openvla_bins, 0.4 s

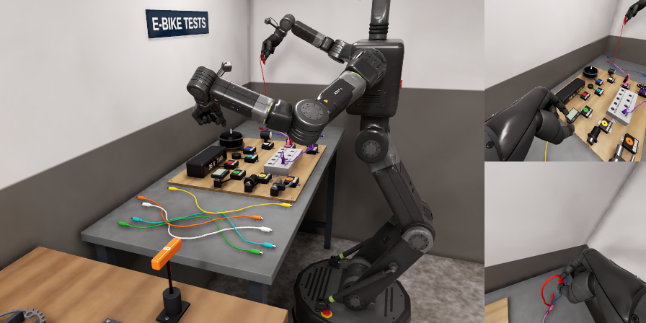R 117 -556 2003, -29 93 20, -40 -31 86, 1, tips 14 35 124, 18 57 126, 7 45 62, -10 43 56, -22 42 51. L -73 -128 1219, 47 64 62, 62 26 -74, 10, tips 15 -29 125, 15 -64 126, 6 -44 74, -10 -40 66, -21 -39 60. Base. Camera 1421, -2 -94 -35

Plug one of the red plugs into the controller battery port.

130 128 128 128 128 128 0 128 128 128 128 128 128 128 128 128 128 128 128 128 128 128 128 128 128 128 128 128 27 128 128 128 128 128 128 128 128 128 128 128 128 128 128 128 128 128 128
